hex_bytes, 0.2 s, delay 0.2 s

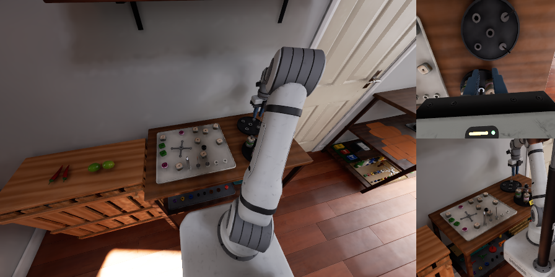R 286 507 639, 0 100 0, 98 0 22, 24. Base. Camera 1527, 0 74 67, 100 0 0

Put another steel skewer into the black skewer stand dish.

6E25CE810800800800C70800800800
